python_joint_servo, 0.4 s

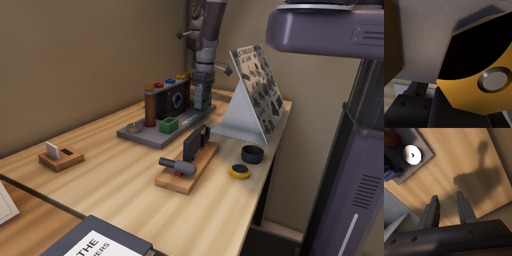R joints 17 37 45 67 -1 31 105, 470 -316 151, 0 -1 -100, 86 -51 0, 36. L joints -46 63 27 67 -1 23 42, 367 -127 48, 1 0 -100, -9 -100 0, 66. Torso joints 825. Base. Camera 86 725 331, 32 -86 -40, -93 -37 5
right.servo_j([0.295, 0.640, 0.781, 1.176, -0.019, 0.541, 1.831])
right.gripper.move(0.036)
left.servo_j([-0.803, 1.104, 0.469, 1.168, -0.016, 0.397, 0.726])
left.gripper.move(0.066)
torso.move(0.825)
base.move(0.000, 0.000, 0.000)

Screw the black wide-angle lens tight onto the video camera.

left.servo_j([-0.803, 1.085, 0.471, 1.181, -0.016, 0.401, 0.726])
